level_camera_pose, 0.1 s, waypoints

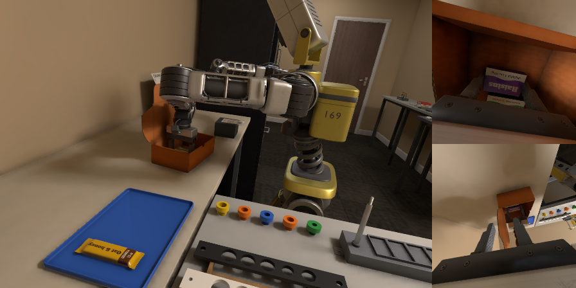R -44 220 1195, -27 71 -65, 92 0 -38, 39. L -104 400 919, 0 100 0, -92 0 39, 74. Base. Camera 1277, 3 34 94, 100 -9 0
R489555549473571435592500462039 L474600480500600500408500539074 B500500500

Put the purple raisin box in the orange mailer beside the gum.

R489555549473572436593501463039 L474599480500600500408500539083
